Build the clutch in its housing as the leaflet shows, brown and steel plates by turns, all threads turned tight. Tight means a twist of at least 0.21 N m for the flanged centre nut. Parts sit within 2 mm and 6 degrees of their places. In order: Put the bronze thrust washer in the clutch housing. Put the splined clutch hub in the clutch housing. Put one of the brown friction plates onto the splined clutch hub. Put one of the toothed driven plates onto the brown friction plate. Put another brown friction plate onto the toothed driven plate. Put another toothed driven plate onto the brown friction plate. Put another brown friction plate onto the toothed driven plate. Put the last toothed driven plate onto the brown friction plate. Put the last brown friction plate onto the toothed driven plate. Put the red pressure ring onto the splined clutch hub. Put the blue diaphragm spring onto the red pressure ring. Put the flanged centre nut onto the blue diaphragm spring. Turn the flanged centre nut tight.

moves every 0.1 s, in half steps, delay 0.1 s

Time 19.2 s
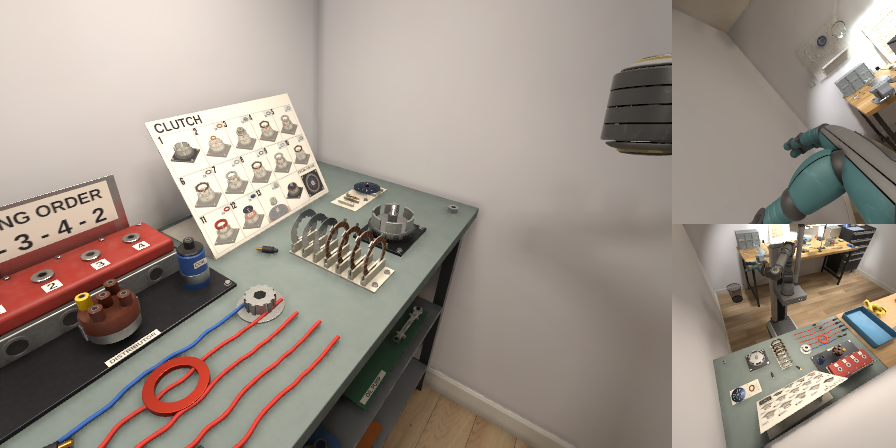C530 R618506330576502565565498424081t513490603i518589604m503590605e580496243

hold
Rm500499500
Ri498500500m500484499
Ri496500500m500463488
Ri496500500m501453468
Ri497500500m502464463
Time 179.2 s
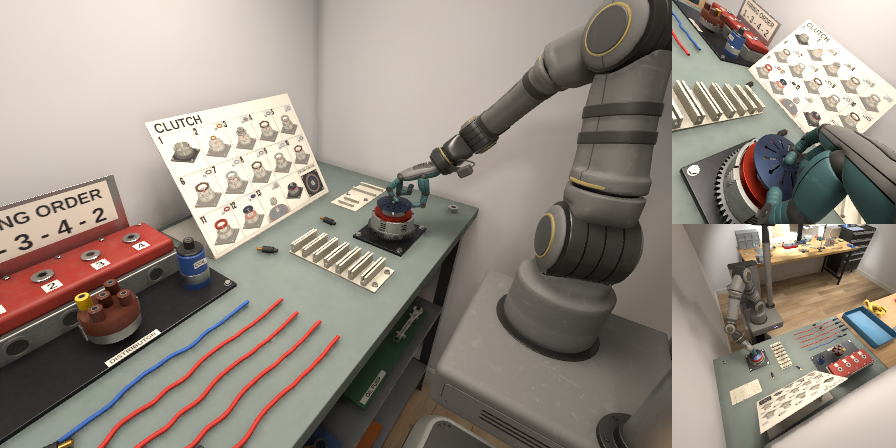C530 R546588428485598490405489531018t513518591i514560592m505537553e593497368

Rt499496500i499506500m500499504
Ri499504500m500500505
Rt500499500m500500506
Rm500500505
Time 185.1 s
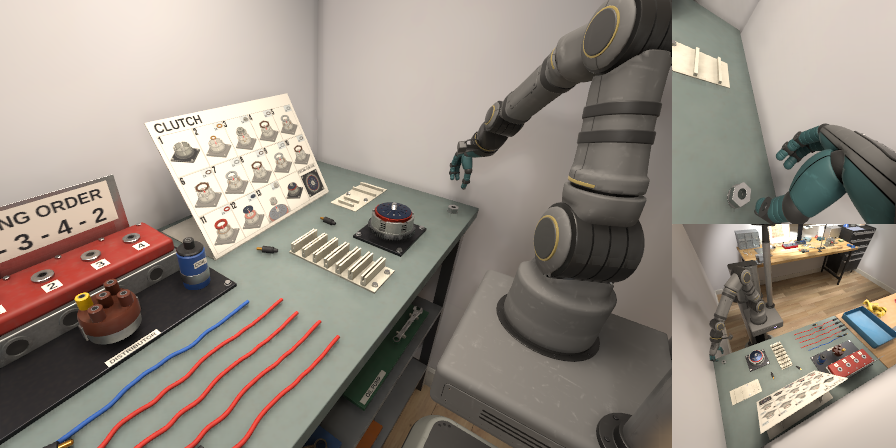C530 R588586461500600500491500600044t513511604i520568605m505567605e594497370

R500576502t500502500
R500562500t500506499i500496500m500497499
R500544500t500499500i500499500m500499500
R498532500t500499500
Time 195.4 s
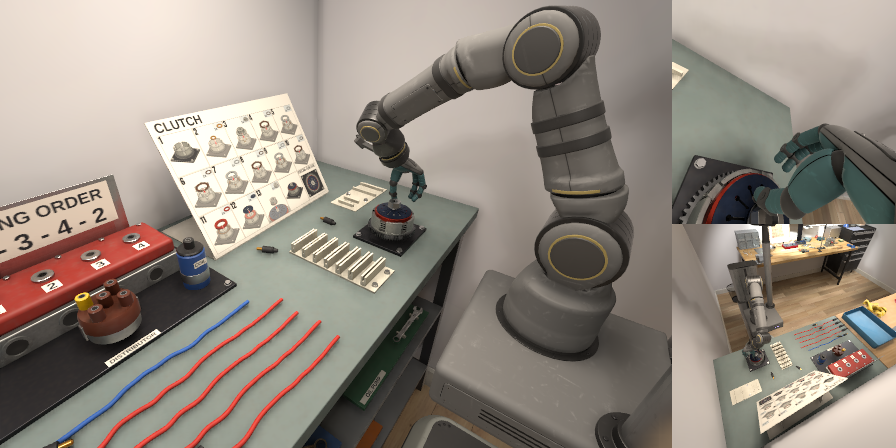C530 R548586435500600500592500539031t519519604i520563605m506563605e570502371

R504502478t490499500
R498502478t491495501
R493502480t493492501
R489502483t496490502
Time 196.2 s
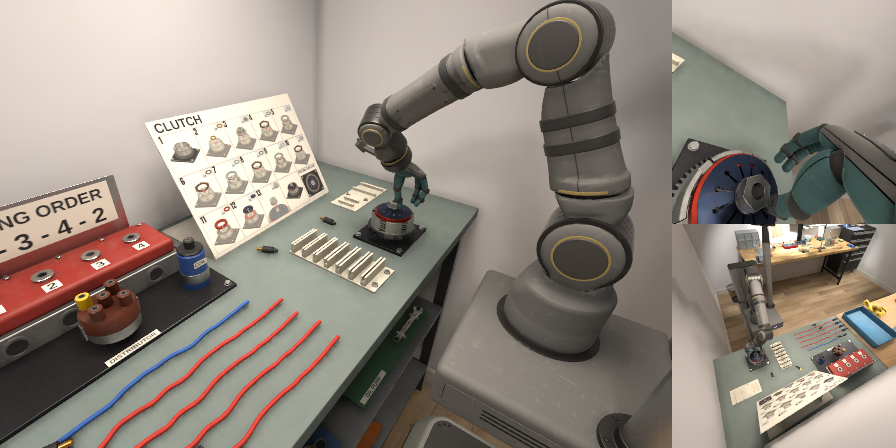C530 R547586429500600500592500540033t506518604i520563605m506563605e572500368

R480500505t507493500
R483500511t507497500
R487500513t503503500
R491500515t501506500
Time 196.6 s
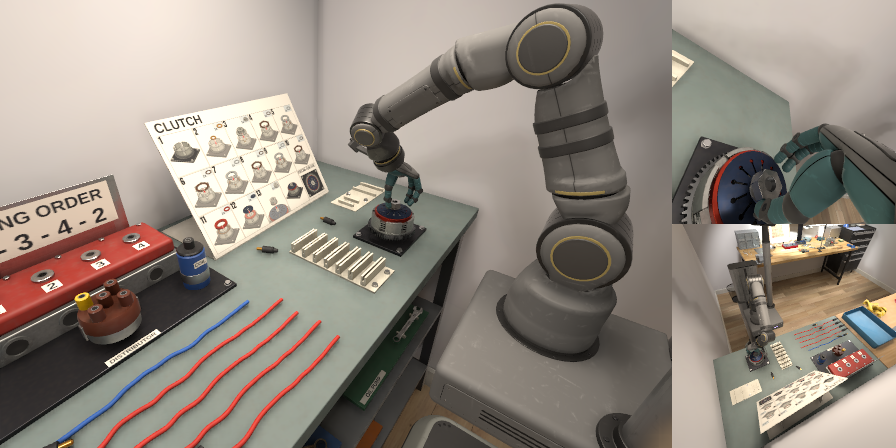C530 R544586430500600500592500540041t513509605i520563605m506563605e570501369

R495500518
R501500520t500506500
R505500520t500506499
R511500515t500506499
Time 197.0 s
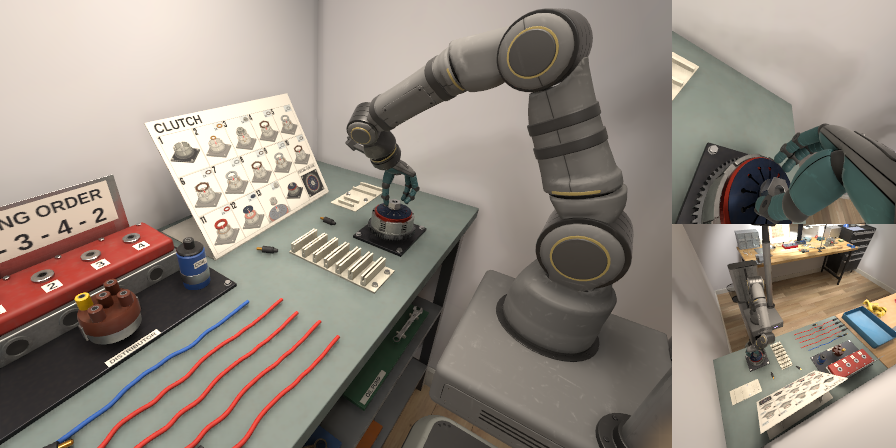C530 R543587433500600500592500540038t513513605i520563605m506563605e568502371

R515500513
R519500511t499507499
R521500507t498508499
R520498501t497509499
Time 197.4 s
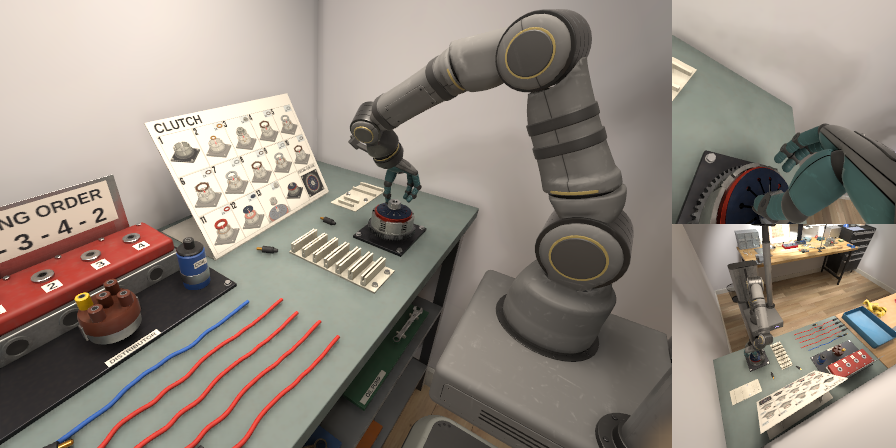C530 R544587435500600500592500539038t515512605i520563605m506563605e568502372

R522500494t495510499
R519500489
R517500485t492505499
R511500481t491501500
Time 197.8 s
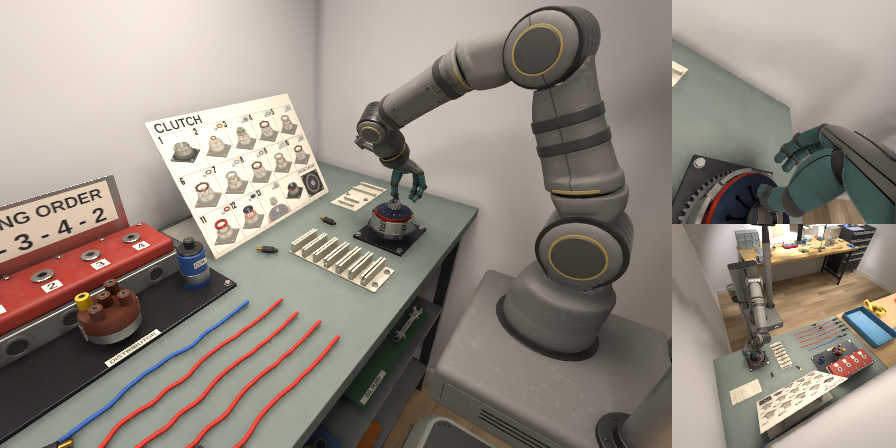C530 R548587435500600500592500539030t518521604i520563605m506563605e570502371

R507502479t491497500
R498502478t493494501
R492502478t495491501
R489500481t497489501
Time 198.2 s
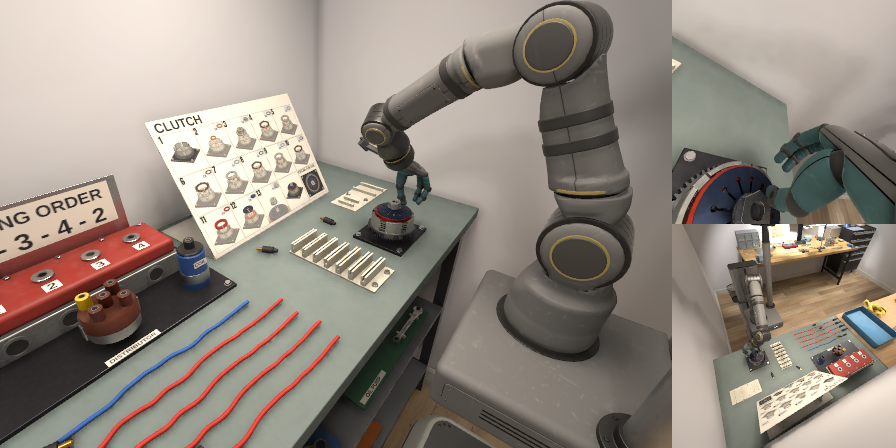C530 R549587432500600500592500539025t510525603i520563605m506563605e572500369

R485500485t499487501
R481502489t501487502
R477502494t504488502
R478502500t506490501
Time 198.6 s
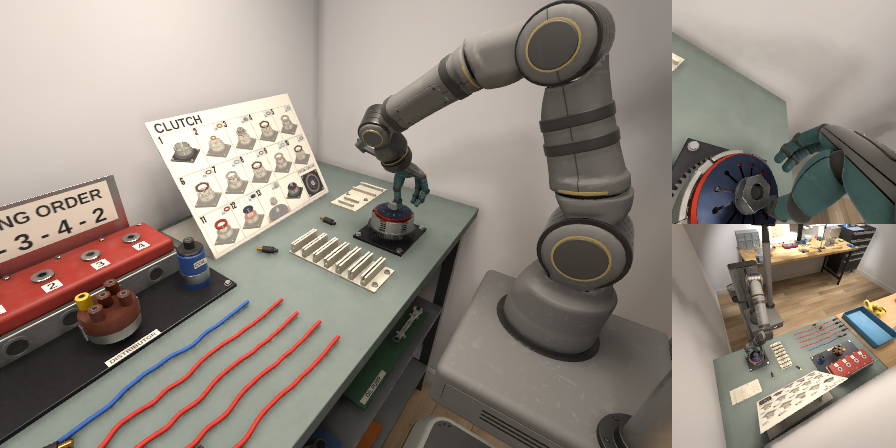C530 R547587429500600500592500540034t506516604i520563605m506563605e572500368

R478500506t507493501
R483500511t506498500
R487500511t502504500
R493500509t500507500
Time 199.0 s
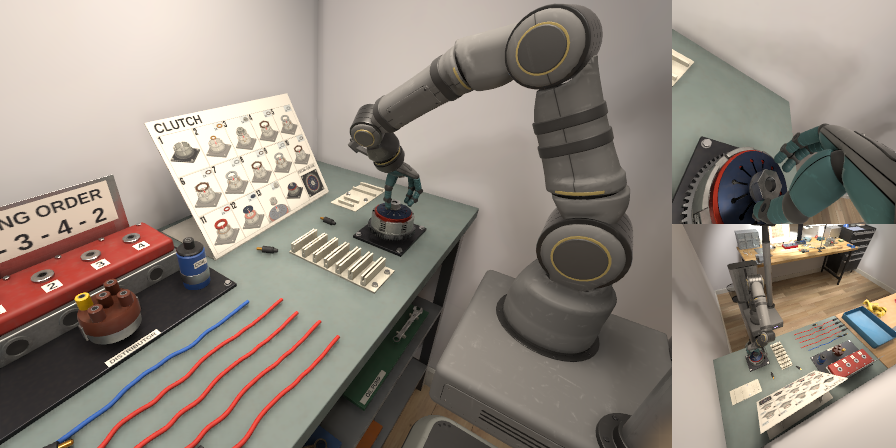C530 R544587430500600500592500540042t513509605i520563605m506563605e570501369

hold
Rt501507499
Rt501507499
Rt501508499
R502500504
R501500510t502508499
R501498516t502509499
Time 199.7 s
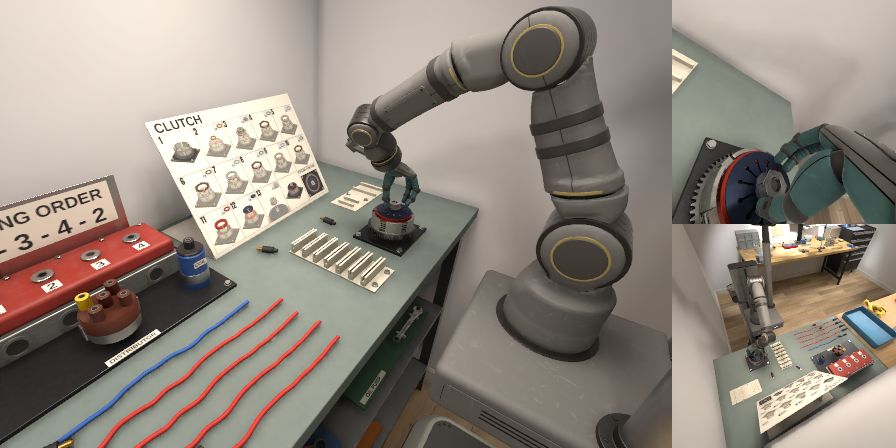C530 R543587431500600500592500540038t512512605i520563605m506563605e569502370

R503498520
R507500518t501508499
R511500517t500508499
R515500515
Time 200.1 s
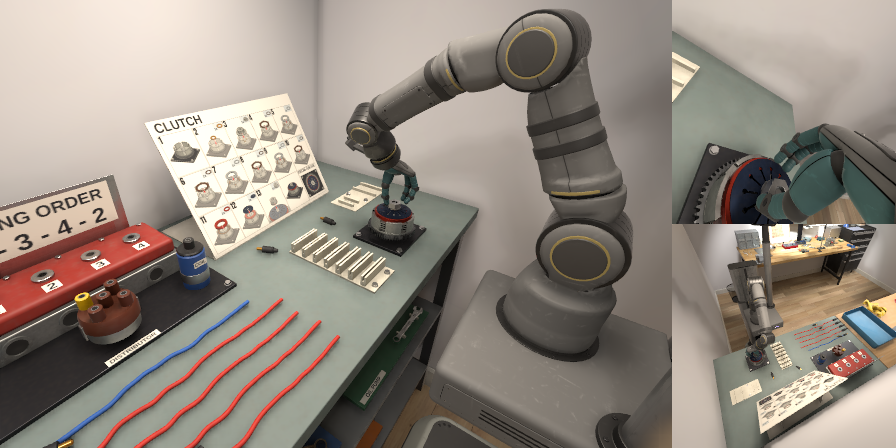C530 R542587433500600500592500540036t514514604i520563605m506563605e568503371

R519500511
R523500506t498508499
R522500500
R522500494t495506499
